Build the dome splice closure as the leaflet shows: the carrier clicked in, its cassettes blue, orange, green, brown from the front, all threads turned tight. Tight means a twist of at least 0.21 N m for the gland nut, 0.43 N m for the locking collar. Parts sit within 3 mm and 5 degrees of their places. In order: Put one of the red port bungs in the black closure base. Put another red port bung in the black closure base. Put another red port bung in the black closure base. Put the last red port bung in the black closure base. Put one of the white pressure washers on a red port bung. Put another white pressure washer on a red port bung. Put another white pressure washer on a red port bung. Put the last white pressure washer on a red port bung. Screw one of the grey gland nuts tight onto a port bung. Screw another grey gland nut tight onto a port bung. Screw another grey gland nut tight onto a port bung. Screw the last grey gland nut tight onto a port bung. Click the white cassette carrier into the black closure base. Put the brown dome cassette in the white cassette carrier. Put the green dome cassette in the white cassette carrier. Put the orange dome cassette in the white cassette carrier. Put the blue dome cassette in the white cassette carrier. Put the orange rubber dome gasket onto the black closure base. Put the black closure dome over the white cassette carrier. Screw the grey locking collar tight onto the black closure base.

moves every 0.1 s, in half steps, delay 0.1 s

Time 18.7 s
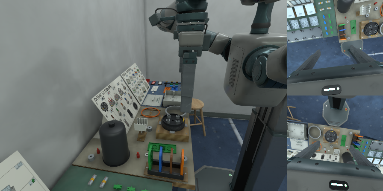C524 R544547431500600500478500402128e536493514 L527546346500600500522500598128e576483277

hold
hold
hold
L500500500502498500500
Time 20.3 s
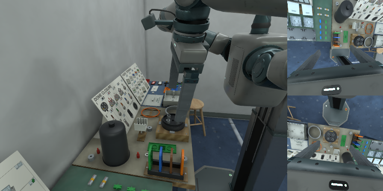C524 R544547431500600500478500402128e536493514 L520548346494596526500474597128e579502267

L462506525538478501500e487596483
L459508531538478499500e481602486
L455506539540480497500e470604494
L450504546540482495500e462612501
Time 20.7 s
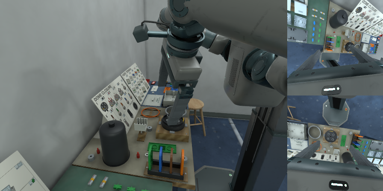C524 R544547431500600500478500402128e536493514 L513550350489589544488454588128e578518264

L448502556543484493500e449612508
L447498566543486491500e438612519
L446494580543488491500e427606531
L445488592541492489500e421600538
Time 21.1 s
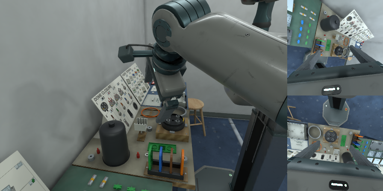C524 R544547431500600500478500402128e536493514 L504551358487576564477435573128e570536265

L446482604541494487500e410592551
L449474614539498487500e403582561
L454468627537502487500e394570572
L459460637533504487500e389558582
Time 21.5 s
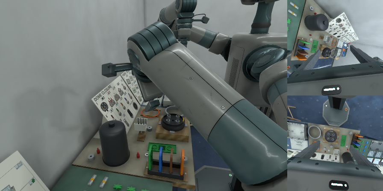C524 R544546431500600500478500402128e536493514 L495549374490560579469422555128e556552272

L467456646529508486500e385542591
L474454652523510486500e384526599
L482458657517514487500e383514609
L490466660511518489500e387500616
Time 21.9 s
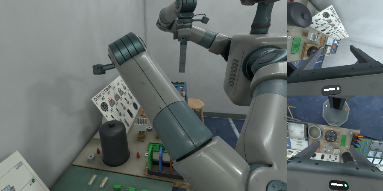C524 R544547431500600500478500402128e536493514 L488543397498546589464417542128e537560287

L496478658503520492500e392488622
L504492657492522495500e398474627
L508508651484524501500e406462629
L511526643475526506500e414450632
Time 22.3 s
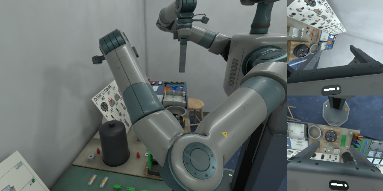C524 R544546431500600500478500402128e536493514 L486539424511543590464418544128e518559307

L514540633469528510500e424440633
L515550621463528513500e434434633
L516556608459526517500e444426632
L515558593456526519500e456426625
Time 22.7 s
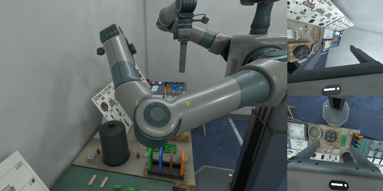C524 R544547431500600500478500402128e536493514 L488544447523557579475425562128e505549329

Re498506502 L512556579456524521500e467420622
Re498504502 L509552567456524523500e475420618
L506548557456520525500e483416615
L501540544456518525500e492420610
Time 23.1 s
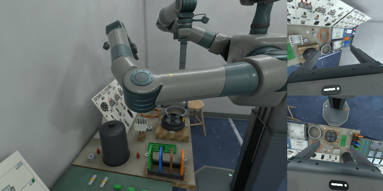C524 R544546431500600500478500402128e536493514 L490554461526577558494442581128e498536350

L497534534458516525500e498424602
L494526526460514523500e505430595
L492520519462512523500e509434587
L489514511464510521500e512440583
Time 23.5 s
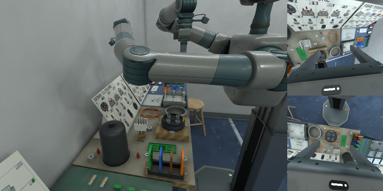C524 R544547431500600500478500402128e536493514 L489561468520592534509463593128e497523367

L487508507468508522500e515444571
L488502503472508520500e515450563
L488498501475506518500e518454556
L490496499479506514500e514466549
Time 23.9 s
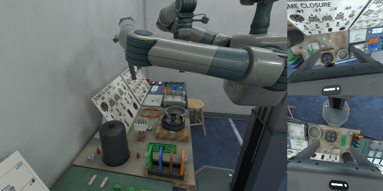C524 R544547431500600500478500402128e536493514 L487563470510598515518484597128e500513379

L490496499481504513500e515472543
L492496499485502511500e511478533
L494494498489502509500
L496494498494500506500
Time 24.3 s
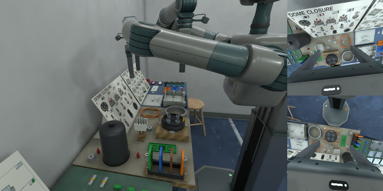C524 R544547431500600500478500402128e536493514 L484563470502600502521498598128e502506387

hold
hold
hold
hold
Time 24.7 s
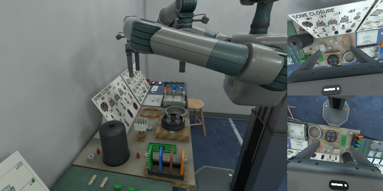C524 R544547431500600500478500402128e536493514 L484562470500600500521500598128e503506388

hold
L506498498
L506496498
hold
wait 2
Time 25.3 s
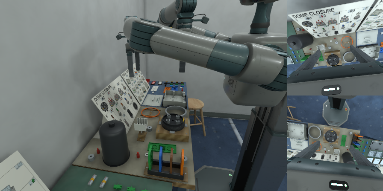C524 R544547431500600500478500402128e536493514 L484562470500600500521500598128e503506388

R508504523 L502522498
R514510549 L502550498500500500460
R523520588 L502588498500500500460
R527528614 L504614502500500500460
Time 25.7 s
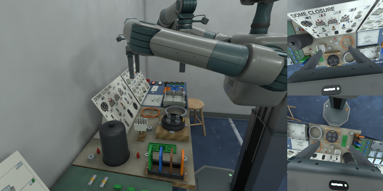C524 R546548436500600500478500402128e537493517 L484567469500600500521500598098e502507387

R532534631e548544630 L504628502500500500460
R534536633e558548635 L504634500500500502460
R536536633e570550634 L502634498500500502476
R536538631e578558632 L502634496
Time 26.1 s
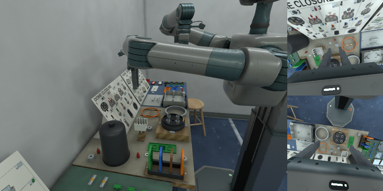C524 R550553457500600499478499402128e544500537 L484588470500600500521500598024e500519386

R536540631e588562629 L502634498
R534540631e599566626 L502634498
R534540631e611568621 L504634498
R534540631e626568614 L502632498
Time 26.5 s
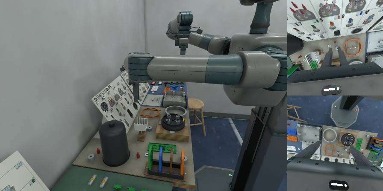C524 R556560479500600499478499402128e558509559 L484611470500600499521501598024e499532387

R534540629e638570609 L502622498
R534542629e649566596 L502608498
R532542629e658564584 L502584496
R534544629e667558571 L502562496
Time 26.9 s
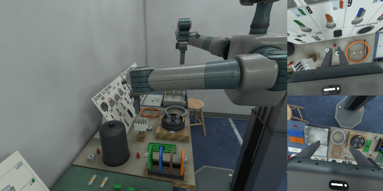C524 R562569504500600499478499402128e588523582 L485633470500600499521501598024e500547388

R532542629e674552560 L502534498
R534544627e675542544 L502516498
R532544627e674534531
R532546627e667524517
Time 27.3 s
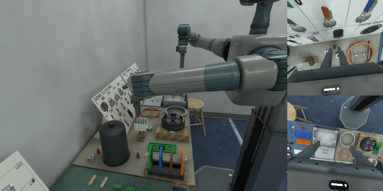C524 R566575524500600499478499402128e611530589 L485638470500600500522500598024e500550389

R532548629 L500498496
R530548629
R530550629
R530552627
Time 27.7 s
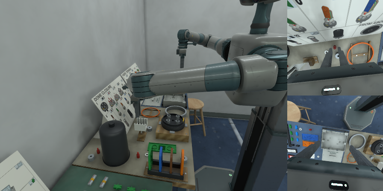C524 R572584545501600499478499402128e639533591 L485638469500600500521500598024e500550388

R530554627
R530556625
R529560623
R529564619
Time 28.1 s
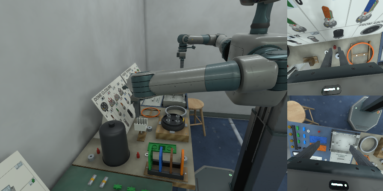C524 R577593567501600499478499402128e658531587 L485638469500600500521500598024e500550388

R526566608e539498489
R521564590
R513558565
R507546539
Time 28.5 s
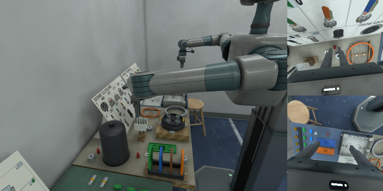C524 R581604584501600499478499402128e666530585 L485638470500600500521500598024e500550388

R503530518
hold
hold
hold
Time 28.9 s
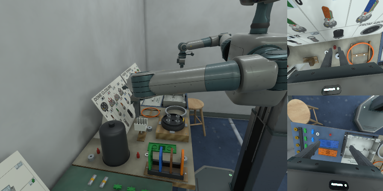C524 R582610588500600500478500402128e666530585 L485638469500600500521500598024e500550388

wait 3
R500494496 L500498498
hold
hold
R502498496
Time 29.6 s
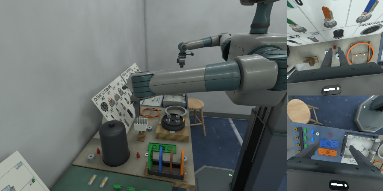C524 R582609588500600500478500402128e666530585 L484638469500600500521500598024e500550388

R502498496
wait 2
L500512496
L500526496502502498500
L502530496
L502522496
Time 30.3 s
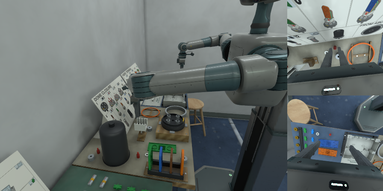C524 R582609588500600500478500402128e666530585 L484641469500600500522500598024e500552388

L502512496
hold
hold
hold
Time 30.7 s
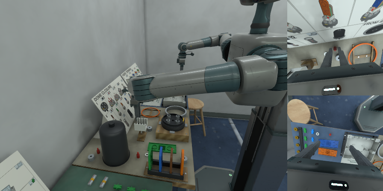C524 R582609588500600500478500402128e666530585 L484643469501600500522499597024e501553388

L500498498500500502476
hold
hold
hold
